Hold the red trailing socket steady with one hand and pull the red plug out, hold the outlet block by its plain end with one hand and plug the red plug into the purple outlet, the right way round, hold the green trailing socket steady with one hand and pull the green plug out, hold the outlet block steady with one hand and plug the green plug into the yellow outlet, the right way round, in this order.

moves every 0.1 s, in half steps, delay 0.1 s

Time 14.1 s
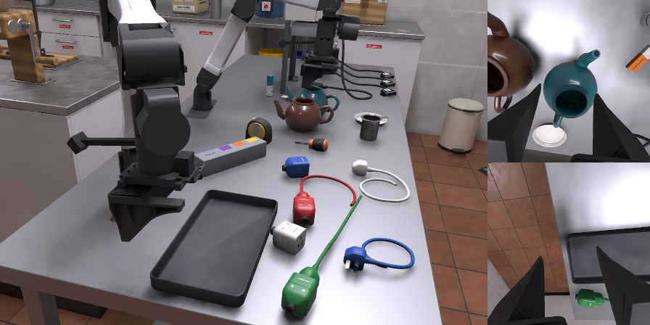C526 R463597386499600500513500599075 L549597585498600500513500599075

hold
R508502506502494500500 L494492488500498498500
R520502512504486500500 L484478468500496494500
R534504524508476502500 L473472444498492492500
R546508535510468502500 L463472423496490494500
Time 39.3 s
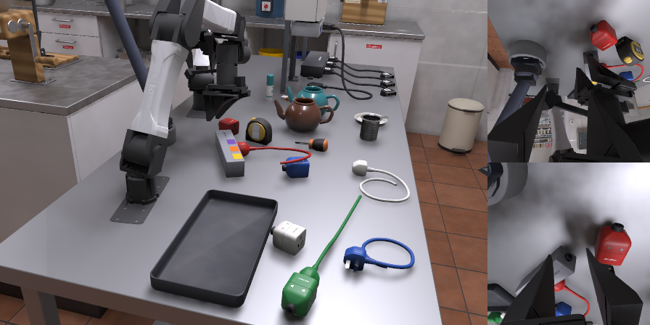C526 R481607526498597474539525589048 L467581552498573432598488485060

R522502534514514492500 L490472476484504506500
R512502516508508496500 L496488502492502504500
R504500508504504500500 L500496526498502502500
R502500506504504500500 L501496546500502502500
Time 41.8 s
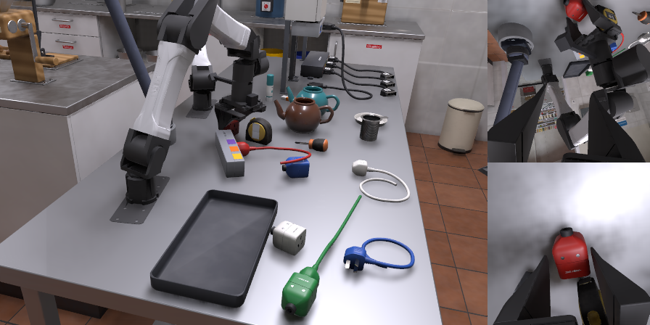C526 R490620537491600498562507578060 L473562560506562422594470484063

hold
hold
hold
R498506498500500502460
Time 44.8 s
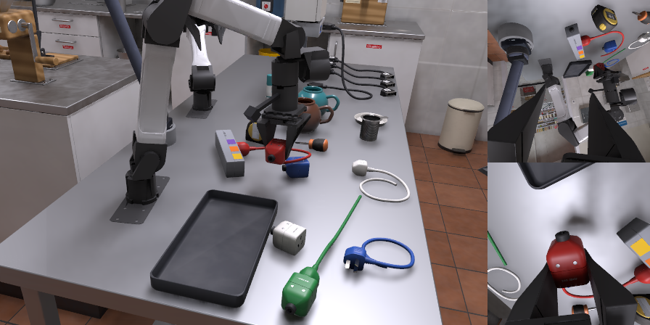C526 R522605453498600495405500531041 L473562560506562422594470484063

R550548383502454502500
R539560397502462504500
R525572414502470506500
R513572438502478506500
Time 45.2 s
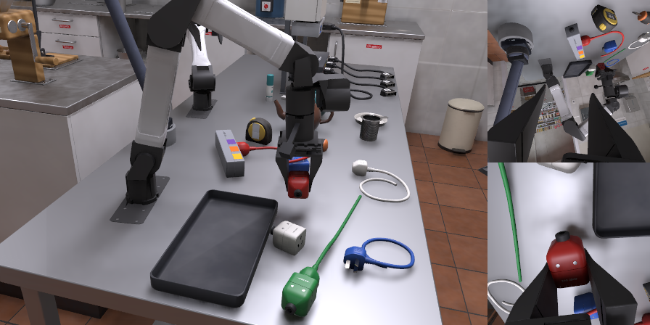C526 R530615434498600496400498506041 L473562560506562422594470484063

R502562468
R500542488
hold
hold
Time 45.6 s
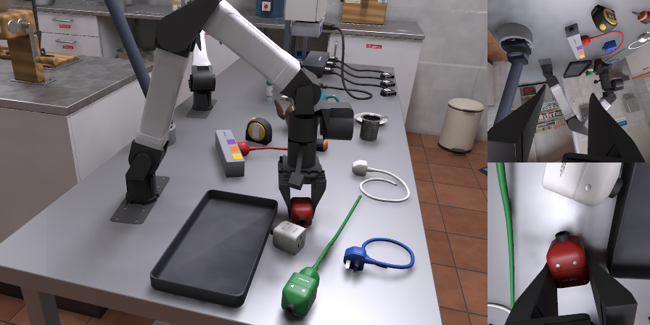C526 R530622429496600496400496501041 L473562560506562422594470484063

R500512500502500500513
hold
hold
hold
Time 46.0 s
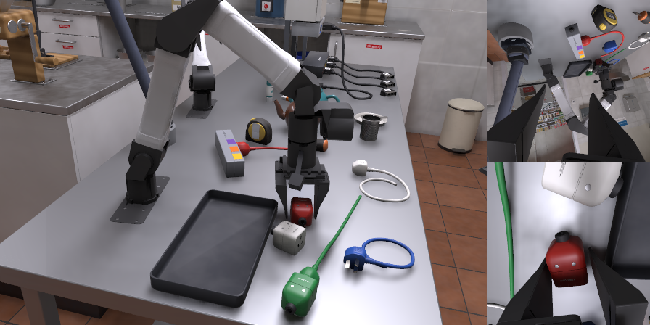C526 R531623429497600496400497501054 L473562560506562422594470484063

R500508500
R500498500
R498484500
R500458500
R506432496
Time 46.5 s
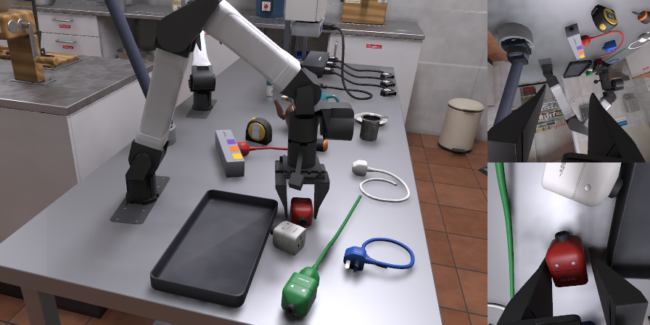C526 R530621430495600496400495501054 L473562560506562422594470484063

R508410478500506492500
R505406454500512490500
R499422428500520492500
R495446414502522496500
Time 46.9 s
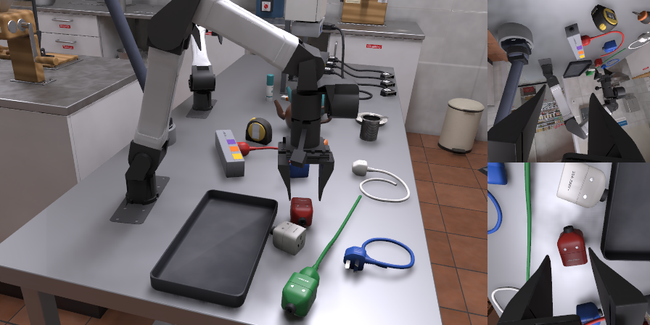C526 R531606424499600496400499506054 L473562560506562422594470484063

R489470402504526500500
R485488394504526502500
R483508390506526502500
R484518388506524502500
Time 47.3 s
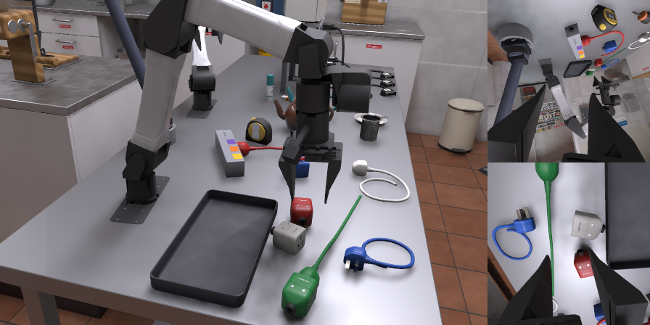C526 R529601405499600498403499523054 L473562560506562422594470484063

R485528394506522500500
R487534400506520500500
R487536418506516500500
R491534432504512500500
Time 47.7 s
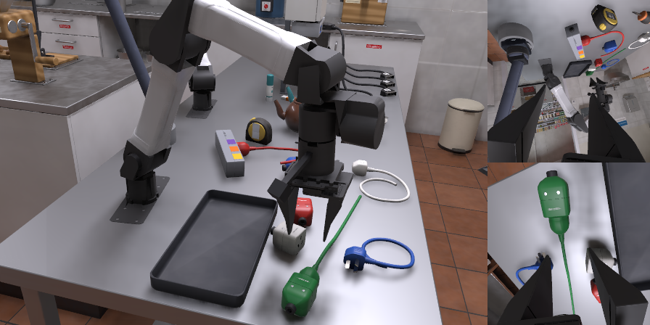C526 R526606386498600502407498537054 L473562560506562422594470484063

R495524460
hold
R500504492500502498500
hold
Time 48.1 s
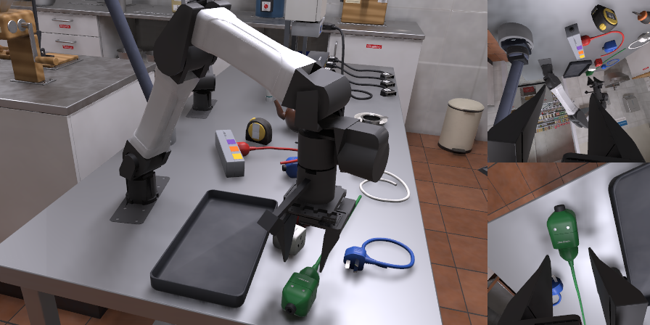C526 R525610380498600503409497541054 L473562560506562422594470484063

R504502498
hold
R502500504500502504500
R506502510500504508500
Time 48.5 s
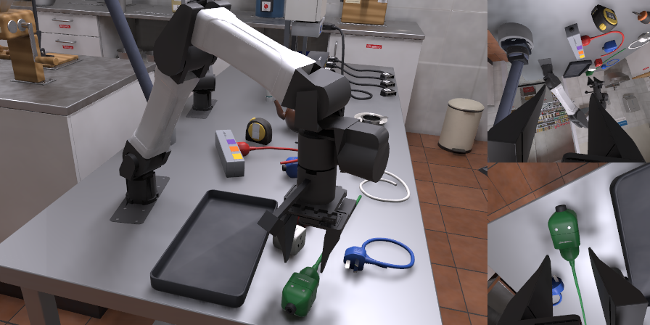C526 R525610380498600503409497541054 L473562560506562422594470484063

R506518514500504508500
R508538516500502508500
R506556514500502506500
R504564510
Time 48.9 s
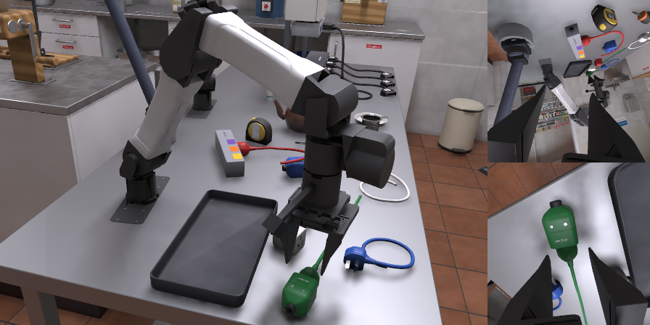C526 R527615382494600503410493543054 L473562560506562422594470484063

R500558506500500504500
R500544502
R500528500
hold
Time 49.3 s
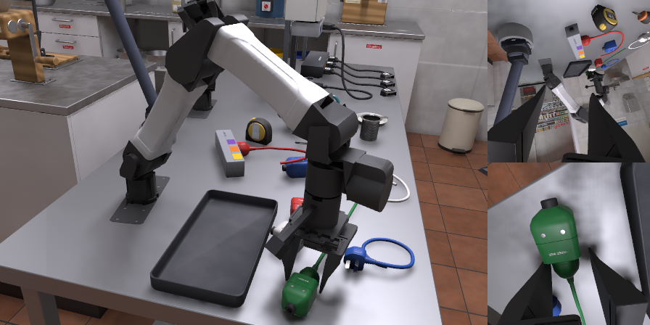C526 R527623383492600503410492543054 L473562560506562422594470484063

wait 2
R504502500498502502500
R510500500
R510498500
hold
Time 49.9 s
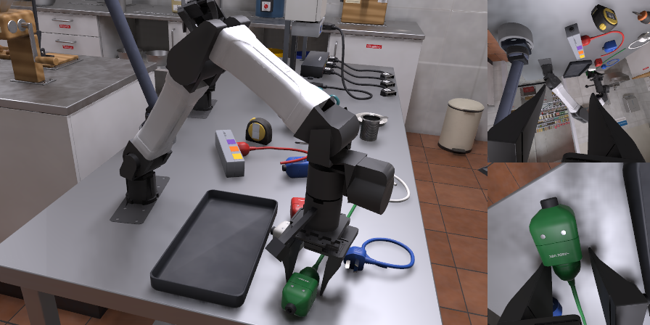C526 R528623383492600503410492543054 L473562560506562422594470484063

hold
hold
R502500498500500502460 L502496488
R502500500500500502460 L504496478496500498500
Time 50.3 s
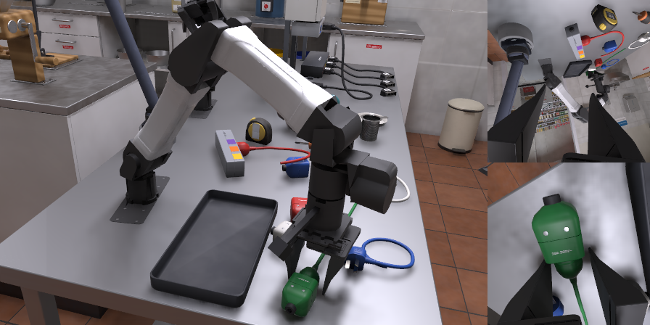C526 R528623382492600503410491544039 L473562560506562422594470484063

R502500502500500500461 L506496468494498498500
R500500500 L509500462494496498500
R502488502 L513500454492494496500
R498470500 L515500448492494496500
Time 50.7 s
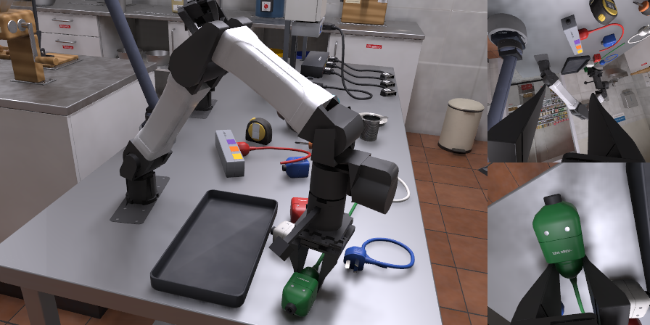C526 R528622383492600503410491543033 L474562553509558419594467487063

R484448506502508498500 L515500444490494496500
R472426518504514492500 L513502440490492496500
R456408529504524490500 L513502438488490494500
R441400541504530490500 L513498436488488494500
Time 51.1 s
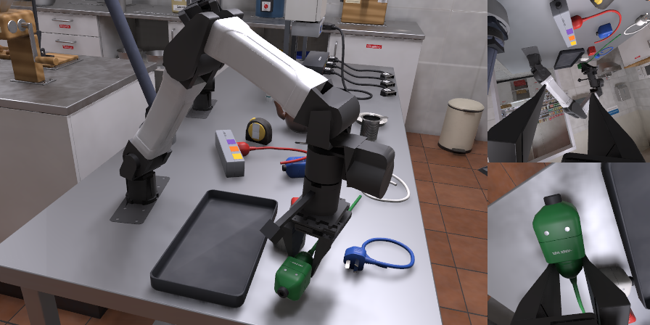C526 R523612386494600507414492550033 L477561542515552416593464493063

R435408561506540494500 L515498432486488494500
R439420579506546494500 L515498432484486496500
R447430593506560494500 L513500432484486496500
R457432609506572494500 L511500432484486496500
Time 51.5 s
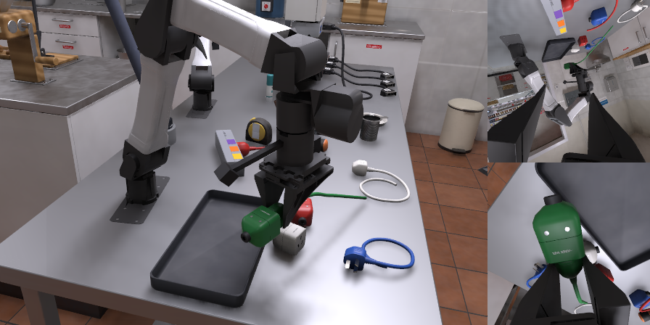C526 R513597399502599511433493574033 L480561530524543413592460505063

R468436622508578494500 L513500432484484496500
R472442630510578494500 L515504432484484498500
R476444636512580494500 L515500434482484498500
R480446638514580496500 L513498436482484498500
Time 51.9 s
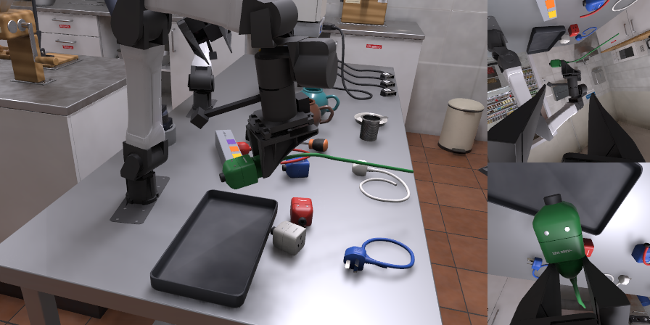C526 R508587423513598513477490597033 L483560517533533412589459519063

R482448636518578498500 L511500438482482500500
R484454634522578500500 L513502438482482500500
R488460630526578504500 L515504440482484500500
R490464626530576506500 L515504442482486500500
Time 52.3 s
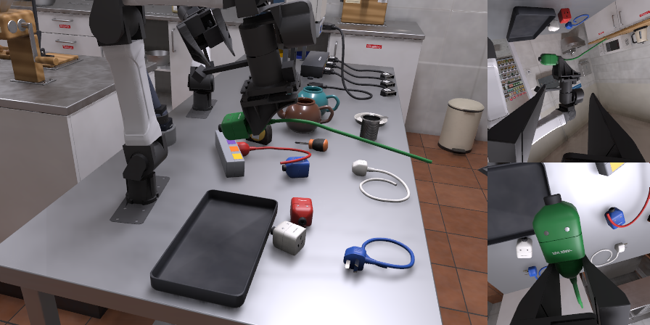C526 R506578447521596517528478593033 L485560505544521413586462534063

R490468614532574510500 L515506446484488502500
R491470602532572512500 L515504446486488502500
R495472584530564514500 L517504446488490502500
R499476566526552514500 L521500448490492500500
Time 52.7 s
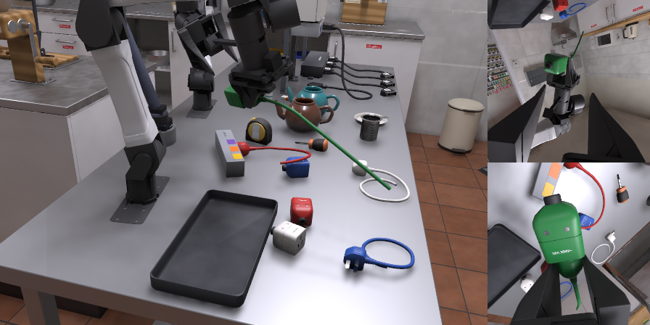C526 R505573466523594525568466565033 L488561495550514414584466543063

R501484540518534508500 L527500450492494500500
L527500456
L520500470
hold
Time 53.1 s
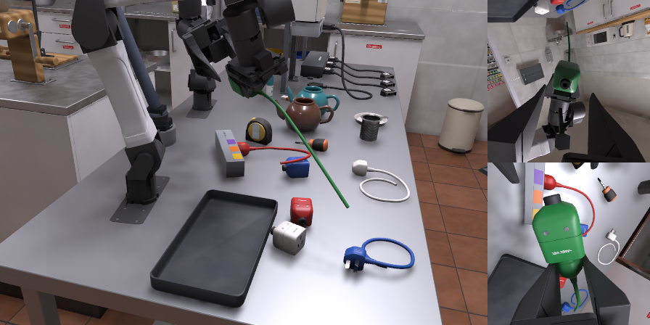C526 R505572471522593528578466552033 L492561488552511415583468546063

hold
hold
hold
hold
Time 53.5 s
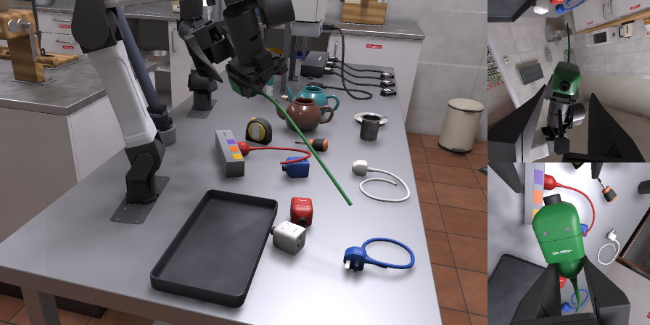C526 R505572471522593528578466552033 L492562488552511415582468546063

hold
hold
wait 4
L508494480496498496500
L514492464494496492500
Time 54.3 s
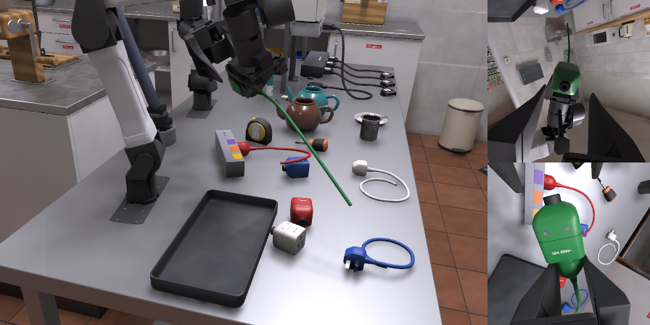C526 R505572471522593528578466552033 L493562487552511415582468547063

L521494452494496492500
L525496452496496494500
L525496460
L518498470
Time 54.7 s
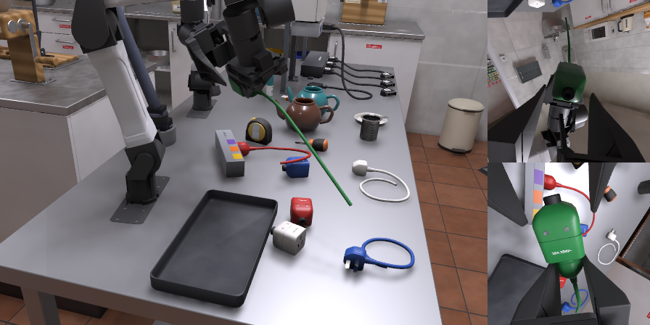C526 R505572471522593528578466552033 L496561479555506416580465549063

L510498482
hold
hold
hold
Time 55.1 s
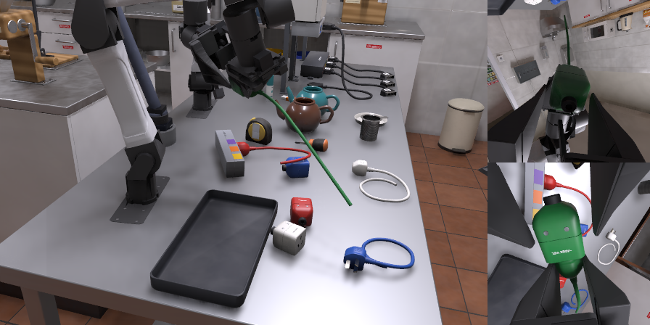C526 R505572471522593528578466552033 L498561477555506417580465550063

L502500496500500498460
L502500496500500498460
L504498498500500500460
L504496500498498500460
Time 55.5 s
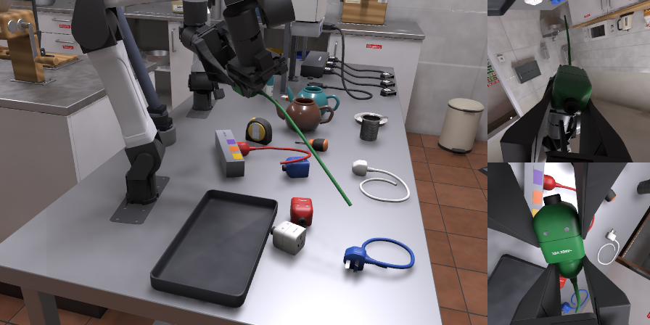C526 R505572471522593528578465552033 L498561476555506416580465550042

L502498498
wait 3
R522498486494504490500 L500500502502500500500
R561502453480510478500 L492506508506500500500
R597502419464518466500 L490512516510498500500
R632496388453526453500 L486518520514498500500
R656492358443536443500 L482522526516500500500
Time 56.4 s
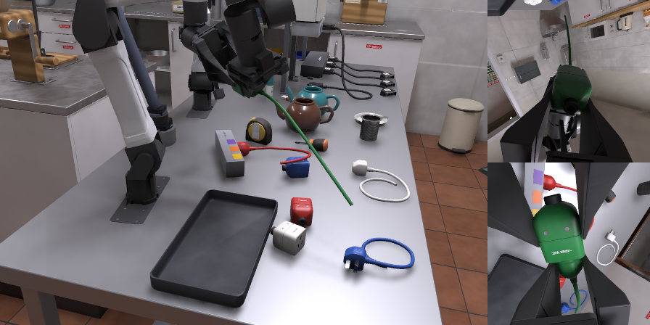C526 R507572470523593527578465553033 L497561476555506417580465550042

R674488336433542437500 L476526530520500498500
R684482322427548431500 L472528532
R642472368447536445500 L474518522514502500500
R573472433470518468500 L492508512508500500500
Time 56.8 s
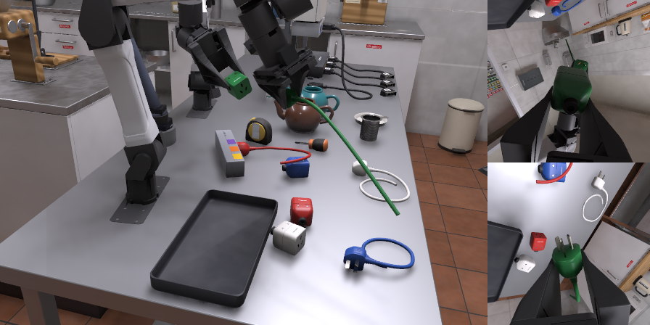C526 R529572448550586492578460548033 L493565480554513417580461546042

R534478468484508482500
hold
hold
hold
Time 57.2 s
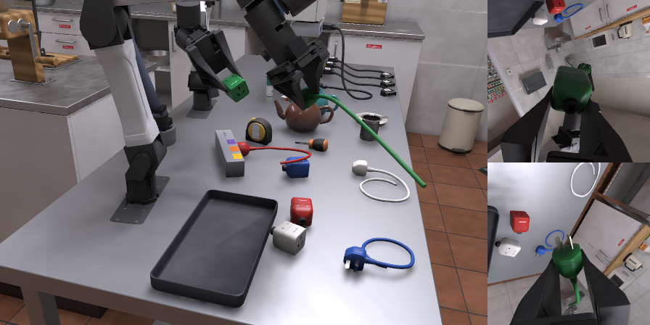C526 R533570444554583485577458548033 L493566481554515417580460545042

hold
hold
hold
hold
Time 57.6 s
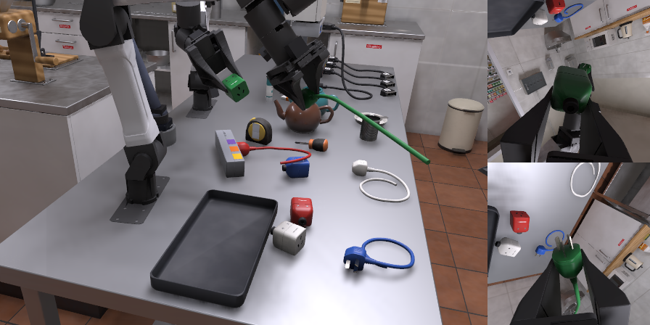C526 R533570444554583485577458548033 L493566481554515417580460545042

hold
hold
hold
hold
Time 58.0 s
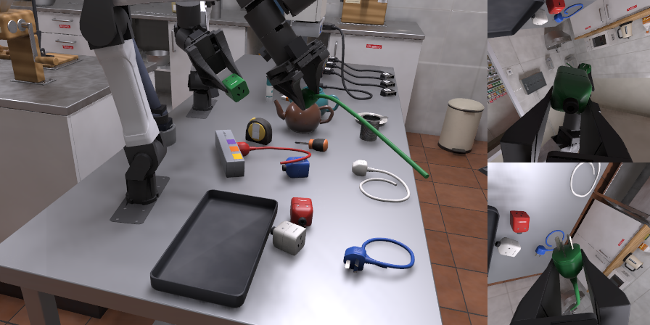C526 R533570444554583485577458548033 L493566481554516417580460545042

hold
hold
hold
hold
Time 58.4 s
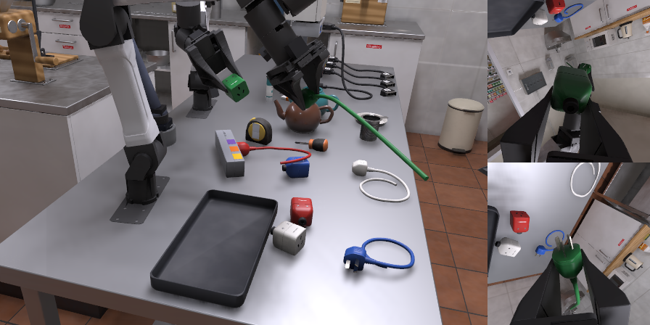C526 R533570444554583485577458548033 L493566481554516417580460545042

L510510492502488510500
L518530480504478524500
L524550464504468534500
L535566458503460540500
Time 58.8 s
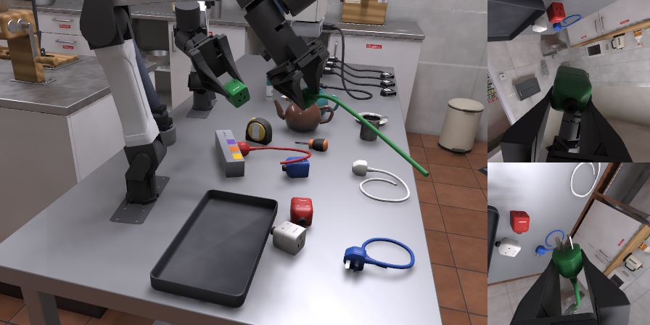C526 R533570444554583485577458548033 L495572477560525424579469553042

L545576455501452542500
L551582453497444542500
L555584453493442538500
L557586455492440534500
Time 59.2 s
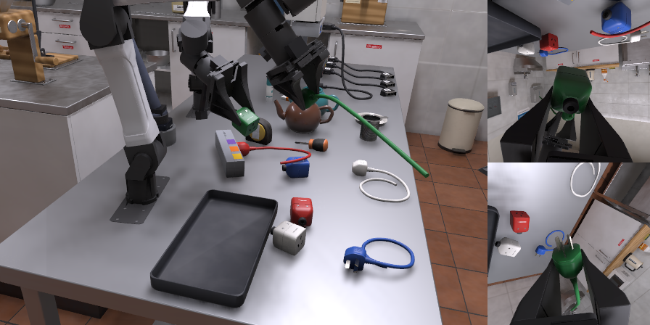C526 R533570444554583485577458548033 L503588469572544447563489577042

L559586459490444530500
L556584465488448524500
L552580475488454518500
L544572483490462512500
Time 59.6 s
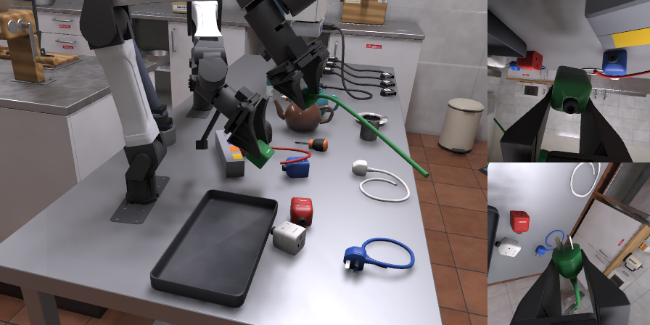C526 R533570444554583485577458548033 L513604462577555468535504593042

L532562488494476506500
L518548494
L508528498
hold
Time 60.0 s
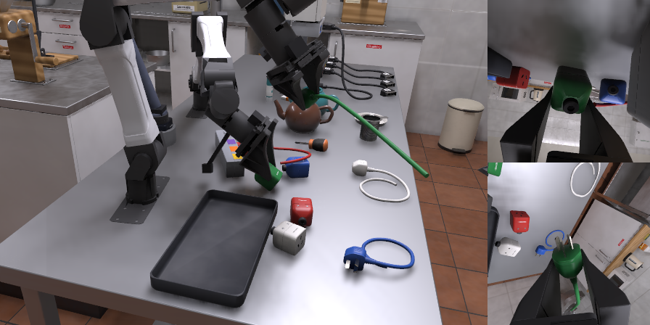C526 R533570444554583485577458548033 L516613460579556474526508596042

hold
hold
R504496502496496502500 L504510504502498498525
R502502512496490508500
R500510520496482514500 L504498506
